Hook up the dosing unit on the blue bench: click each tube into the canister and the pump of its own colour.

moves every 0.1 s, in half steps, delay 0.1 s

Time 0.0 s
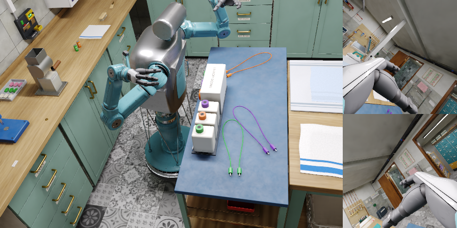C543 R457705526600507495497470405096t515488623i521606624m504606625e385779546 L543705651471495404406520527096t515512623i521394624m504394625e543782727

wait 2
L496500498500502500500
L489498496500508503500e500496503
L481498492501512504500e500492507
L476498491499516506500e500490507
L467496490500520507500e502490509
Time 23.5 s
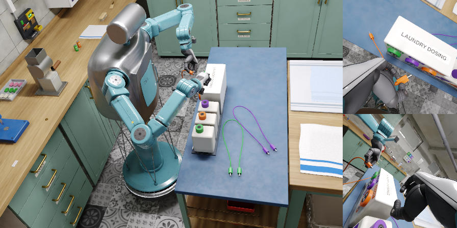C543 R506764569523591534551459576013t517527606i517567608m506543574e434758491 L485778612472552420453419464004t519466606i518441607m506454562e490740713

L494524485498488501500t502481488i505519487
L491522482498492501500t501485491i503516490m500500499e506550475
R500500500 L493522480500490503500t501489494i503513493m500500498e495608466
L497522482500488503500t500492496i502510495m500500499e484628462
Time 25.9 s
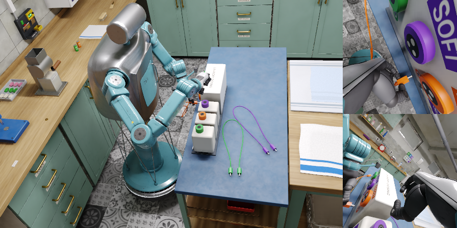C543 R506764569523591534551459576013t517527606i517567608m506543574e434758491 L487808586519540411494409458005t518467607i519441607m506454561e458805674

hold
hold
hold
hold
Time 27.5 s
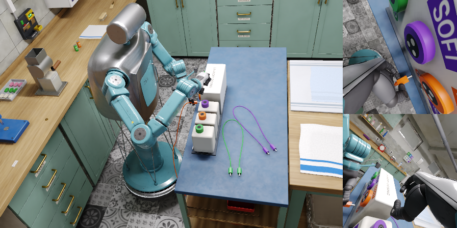C543 R506764569523591534551459576013t517527606i517567608m506543574e434758491 L487808586519540410494409458004t517467607i519441607m506455562e458805674

hold
hold
hold
hold
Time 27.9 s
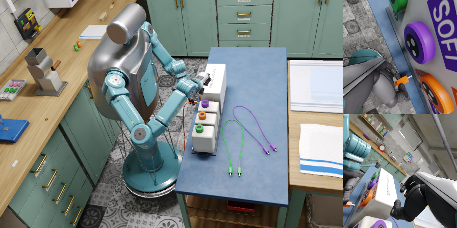C543 R506764569523591534551459576013t517527606i517567608m506543574e434758491 L487808586519540410494409458004t517467607i519441607m506455562e458805674

hold
hold
hold
hold
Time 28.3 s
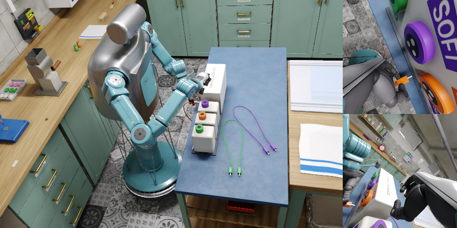C543 R506764569523591534551459576013t517527606i517567608m506543574e434758491 L487808586519540410494409458004t517467607i519441607m506455562e458805674

hold
hold
hold
hold
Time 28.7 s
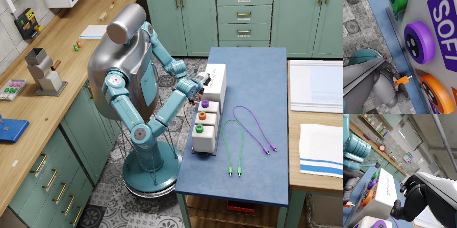C543 R506764569523591534551459576013t517527606i517567608m506543574e434758491 L487808586519540410494409458004t517467607i519441607m506455562e458805674

hold
hold
hold
hold
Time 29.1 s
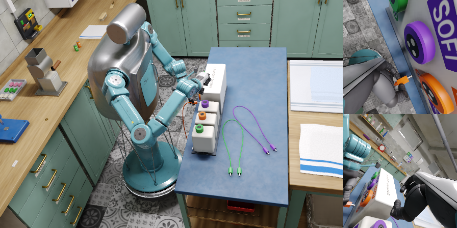C543 R506764569523591534551459576013t517527606i517567608m506543574e434758491 L487808586519540410494409458004t517467607i519441607m506455562e458805674

hold
hold
hold
hold
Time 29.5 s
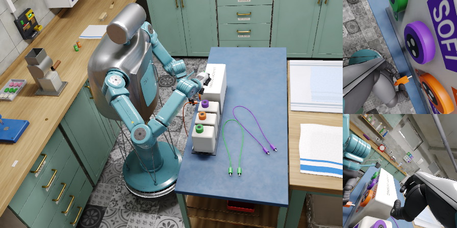C543 R506764569523591534551459576013t517527606i517567608m506543574e434758491 L487808586519540410494409458004t517467607i519441607m506455562e458805674

hold
hold
hold
hold
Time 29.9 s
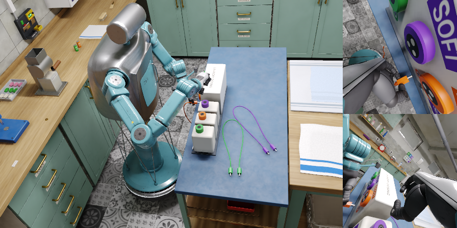C543 R506764569523591534551459576013t517527606i517567608m506543574e434758491 L487808586519540410494409458004t517467607i519441607m506455562e458805674

hold
hold
hold
hold
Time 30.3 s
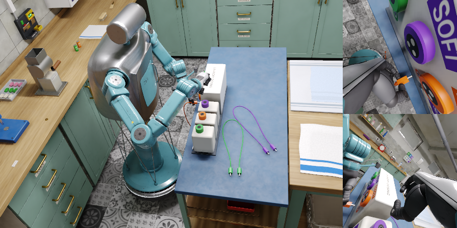C543 R506764569523591534551459576013t517527606i517567608m506543574e434758491 L487808586519540410494409458004t517467607i519441607m506455562e458805674

hold
hold
hold
hold
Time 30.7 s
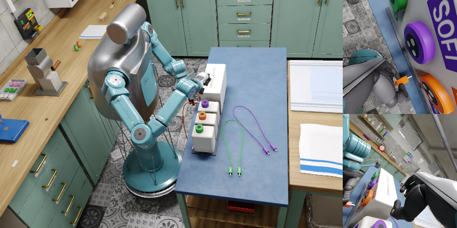C543 R506764569523591534551459576013t517527606i517567608m506543574e434758491 L487808586519540410494409458004t517467607i519441607m506455562e458805674

hold
hold
hold
hold
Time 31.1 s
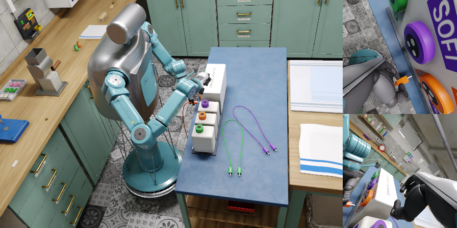C543 R506764569523591534551459576013t517527606i517567608m506543574e434758491 L487808586519540410494409458004t517467607i519441607m506455562e458805674

hold
hold
hold
hold
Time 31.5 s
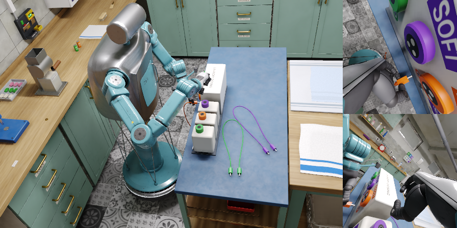C543 R506764569523591534551459576013t517527606i517567608m506543574e434758491 L487808586519540410494409458004t517467607i519441607m506455562e458805674

hold
hold
hold
hold
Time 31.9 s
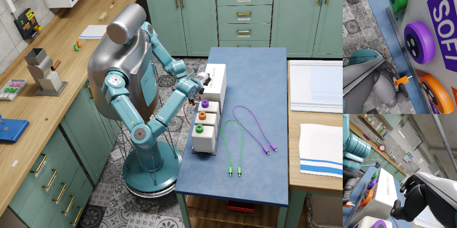C543 R506764569523591534551459576013t517527606i517567608m506543574e434758491 L487808586519540410494409458004t517467607i519441607m506455562e458805674

hold
hold
hold
hold
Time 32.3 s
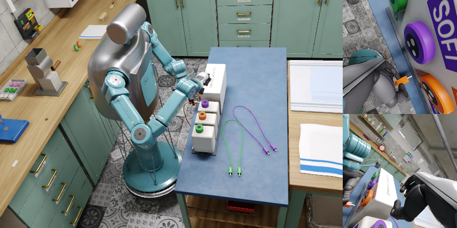C543 R506764569523591534551459576013t517527606i517567608m506543574e434758491 L487808586519540410494409458004t517467607i519441607m506455562e458805674

hold
hold
hold
hold
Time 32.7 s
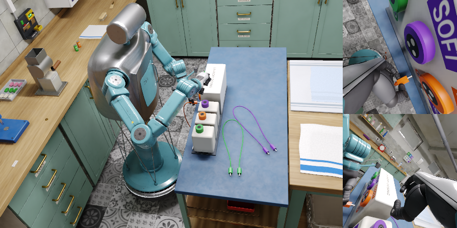C543 R506764569523591534551459576013t517527606i517567608m506543574e434758491 L487808586519540410494409458004t517467607i519441607m506455562e458805674

hold
hold
hold
hold
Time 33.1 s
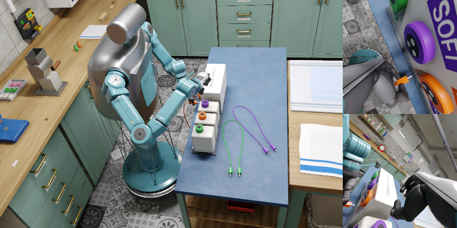C543 R506764569523591534551459576013t517527606i517567608m506543574e434758491 L487808586519540410494409458004t517467607i519441607m506455562e458805674

hold
hold
hold
hold
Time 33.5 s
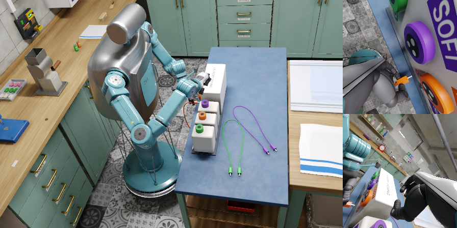C543 R506764569523591534551459576013t517527606i517567608m506543574e434758491 L487808586519540410494409458004t517467607i519441607m506455562e458805674

hold
hold
hold
hold
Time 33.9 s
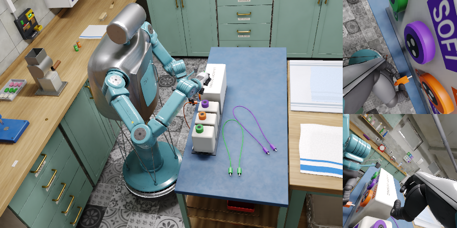C543 R506764569523591534551459576013t517527606i517567608m506543574e434758491 L487808586519540410494409458004t517467607i519441607m506455562e458805674

hold
hold
hold
hold
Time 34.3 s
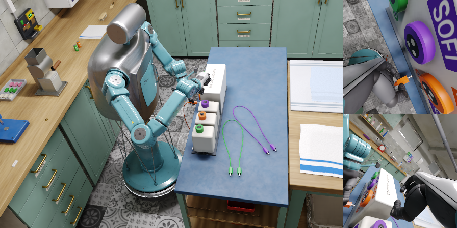C543 R506764569523591534551459576013t517527606i517567608m506543574e434758491 L487808586519540410494409458004t517467607i519441607m506455562e458805674

hold
hold
hold
hold
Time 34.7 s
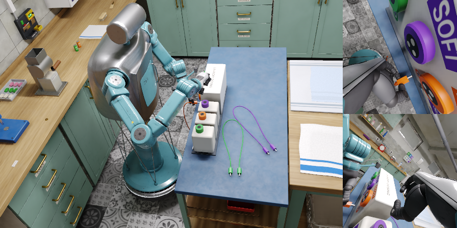C543 R506764569523591534551459576013t517527606i517567608m506543574e434758491 L487808586519540410494409458004t517467607i519441607m506455562e458805674

hold
hold
hold
hold
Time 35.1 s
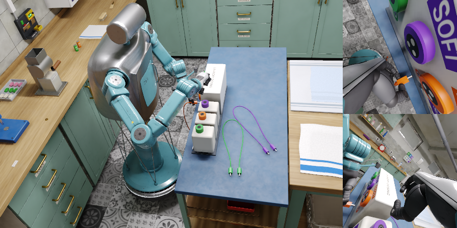C543 R506764569523591534551459576013t517527606i517567608m506543574e434758491 L487808586519540410494409458004t517467607i519441607m506455562e458805674

hold
hold
hold
hold
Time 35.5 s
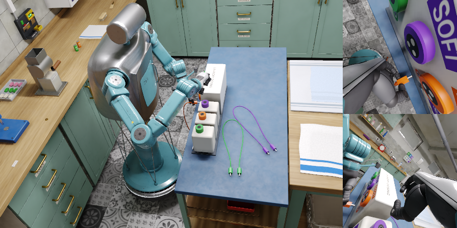C543 R506764569523591534551459576013t517527606i517567608m506543574e434758491 L487808586519540410494409458004t517467607i519441607m506455562e458805674

hold
hold
hold
hold
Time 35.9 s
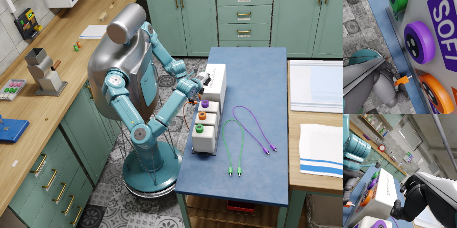C543 R506764569523591534551459576013t517527606i517567608m506543574e434758491 L487808586519540410494409458004t517467607i519441607m506455562e458805674

hold
Lt502492496i502510494
hold
hold
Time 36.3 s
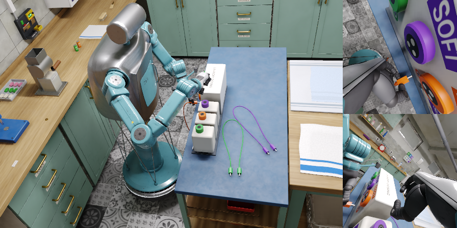C543 R506764569523591534551459576013t517527606i517567608m506543574e434758491 L487808586519540410494409458004t517467607i519441607m506455562e458805674

hold
hold
hold
hold
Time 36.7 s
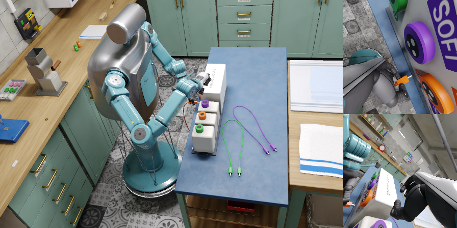C543 R506764569523591534551459576013t517527606i517567608m506543574e434758491 L487808586519540410494409458004t518468607i519441607m506455562e458805674

hold
hold
hold
hold
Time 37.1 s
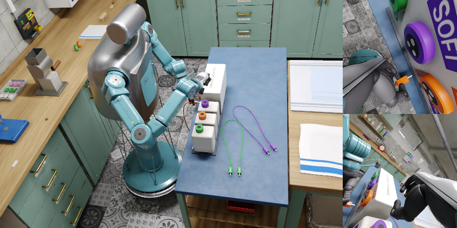C543 R506764569523591534551459576013t517527606i517567608m506543574e434758491 L487808586519540410494409458004t518468607i519441607m506455562e458805674

hold
hold
hold
hold
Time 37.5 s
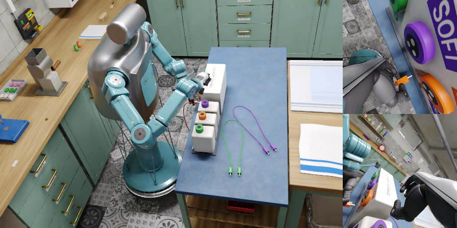C543 R506764569523591534551459576013t517527606i517567608m506543574e434758491 L487808586519540410494409458004t518468607i519441607m506455562e458805674

hold
hold
hold
hold
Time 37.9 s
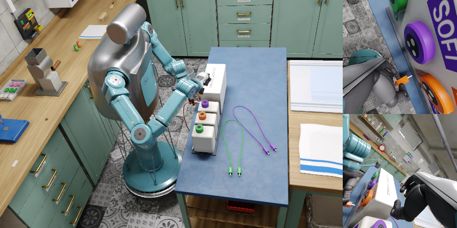C543 R506764569523591534551459576013t517527606i517567608m506543574e434758491 L487808586519540410494409458004t518468607i519441607m506455562e458805674

hold
R517502500500496500500 L502500499
R537506499498494501500 L502500499500502500500
R568512501498490501500 L504500499
